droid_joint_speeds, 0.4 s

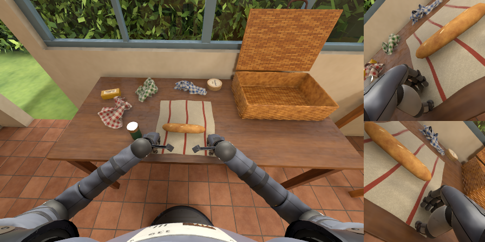R joints 8 29 -40 115 -1 -75 50, 451 -144 15, 1 0 -100, 100 -3 1, 32, tips 15 22 124, 21 70 125, 4 70 125, -12 70 122, -28 73 109. L joints 13 30 -45 113 2 -74 50, 462 130 15, 1 0 -100, -100 3 -1, 32, tips 15 -22 124, 21 -69 126, 4 -70 125, -12 -71 122, -28 -73 109. Torso joints 760. Base. Head 0 52. Camera 124 0 664, 62 0 -79, 0 -100 0

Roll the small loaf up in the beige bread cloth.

[0.03, -0.01, 0.00, -0.03, 0.02, 0.00, -0.01, 0.79, 0.000, 0.009, 0.000, 0.000, -0.020, 0.000, 0.000, -0.017, 0.000, 0.000, -0.021, 0.000, 0.000, -0.017, 0.000, 0.03, -0.01, 0.01, -0.03, 0.02, 0.01, -0.02, 0.81, 0.000, -0.011, 0.000, 0.000, 0.021, -0.002, 0.000, 0.017, 0.000, 0.000, 0.017, 0.000, 0.000, 0.017, 0.000, 0.000, 0.000, 0.000, 0.000, 0.00, 0.00]
